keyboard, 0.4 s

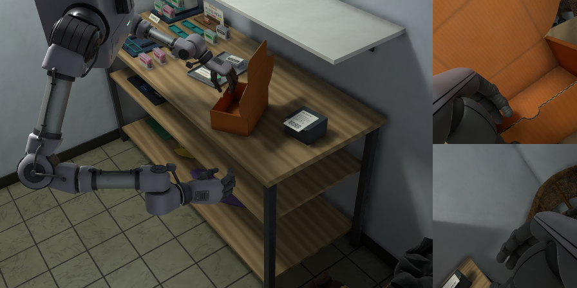R -47 1001 1100, 37 26 89, 92 0 -39, 26, tips 15 27 124, 22 67 126, 5 67 125, -13 67 122, -32 68 110. L -34 1111 1721, 16 98 -8, -90 18 40, 32, tips 15 -23 124, 23 -70 125, 5 -70 125, -13 -71 122, -33 -71 109. Base. Camera 1205, -4 63 78, 100 6 0

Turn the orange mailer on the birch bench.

R> x1 L> f12 x14 thumb 0 -3 0 index 0 6 0 middle 0 6 0 ring 0 6 0 little 1 6 0
